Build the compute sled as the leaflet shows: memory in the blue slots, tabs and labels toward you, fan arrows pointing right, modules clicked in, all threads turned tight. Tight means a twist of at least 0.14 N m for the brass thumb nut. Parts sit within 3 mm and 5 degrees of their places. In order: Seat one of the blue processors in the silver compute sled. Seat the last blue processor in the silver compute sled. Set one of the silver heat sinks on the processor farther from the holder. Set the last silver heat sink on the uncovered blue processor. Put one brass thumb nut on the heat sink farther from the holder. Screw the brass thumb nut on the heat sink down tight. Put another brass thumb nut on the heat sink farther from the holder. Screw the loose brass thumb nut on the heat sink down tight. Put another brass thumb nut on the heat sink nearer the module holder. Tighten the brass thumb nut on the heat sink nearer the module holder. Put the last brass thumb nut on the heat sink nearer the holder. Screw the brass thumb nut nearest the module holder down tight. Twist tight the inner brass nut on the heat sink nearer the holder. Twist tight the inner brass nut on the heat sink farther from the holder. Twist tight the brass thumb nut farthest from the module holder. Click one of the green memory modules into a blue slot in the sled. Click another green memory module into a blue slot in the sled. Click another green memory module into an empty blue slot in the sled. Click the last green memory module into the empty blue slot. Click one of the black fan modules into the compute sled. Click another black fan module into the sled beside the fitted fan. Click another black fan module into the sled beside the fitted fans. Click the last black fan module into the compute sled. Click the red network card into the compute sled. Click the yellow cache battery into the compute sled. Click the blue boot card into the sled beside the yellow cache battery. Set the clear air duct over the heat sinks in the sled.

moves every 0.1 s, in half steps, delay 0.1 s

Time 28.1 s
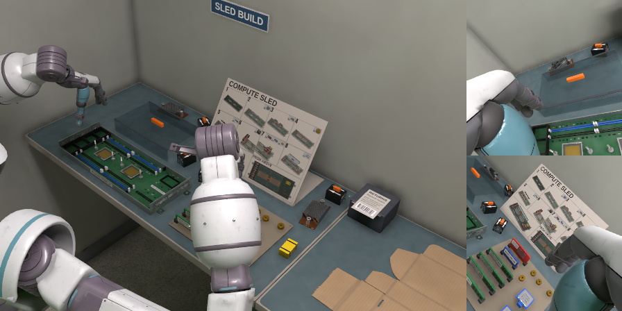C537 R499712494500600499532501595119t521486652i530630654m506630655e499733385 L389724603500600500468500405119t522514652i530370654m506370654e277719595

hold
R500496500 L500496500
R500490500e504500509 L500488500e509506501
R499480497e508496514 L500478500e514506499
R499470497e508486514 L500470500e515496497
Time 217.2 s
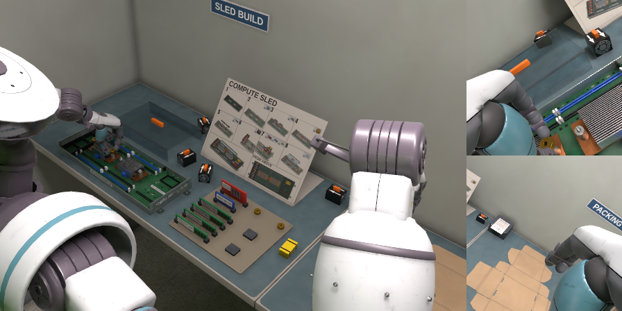C537 R565651402500600499567501574119t521486652i530630654m506630655e527677306 L399768611501600500433501426005t520460653i525424655m509445587e284668550

Lt498486497i505513496
Lt498486498i504513497
Lt500485498i503513497
Lt501486498i501513497
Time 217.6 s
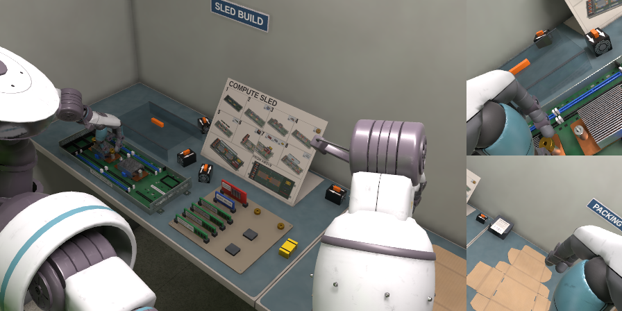C537 R565651402500600499567501574119t521486652i530630654m506630655e527677306 L399768611500600500433501426001t513457653i532427655m509445587e284668550

hold
Lt496499500i503500500
Lt495502500i505497500
Lt497503500i503496500
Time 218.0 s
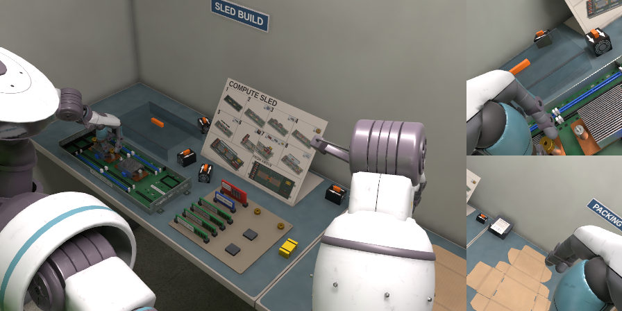C537 R565651402500600499567501574119t521486652i530630654m506630655e527677306 L399767611500600500433501426000t508454653i537430655m509445587e284668550

Lt503506500i497493500
Lt510509500i490492500
Lt514508500i486493500
Lt512504500i489497500
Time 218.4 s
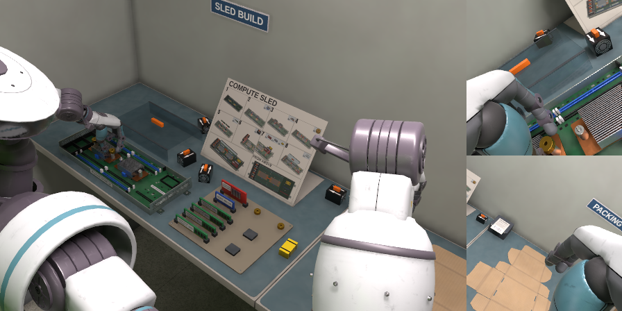C537 R565651402500600499567501574119t521486652i530630654m506630655e527677306 L399768611500600500433501426007t512461653i532421655m509445587e284668550

Lt507497499i494504499
Lt504490498i499510498
Lt503487497i501513497
Lt500489498i502512498
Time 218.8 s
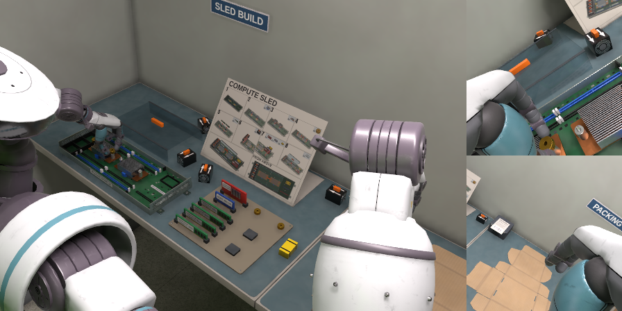C537 R565651402500600499567501574119t521486652i530630654m506630655e527677306 L399768611500600500433501426006t521460652i524423654m509445587e284668550

Lt498489497
Li503512497
Lt497488497i504512496
Lt497487497i505513496
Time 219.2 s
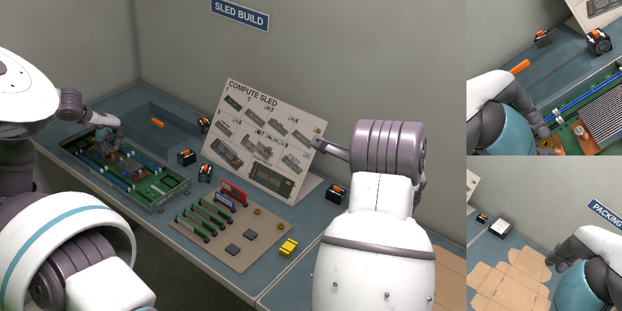C537 R565651402500600499567501574119t521486652i530630654m506630655e527677306 L399768611501600500433501426004t520459653i525424655m509445587e284668550

Lt497486498i505513497
Lt498485498i504513497
Lt500485498i502514497
Lt501485498i500513496
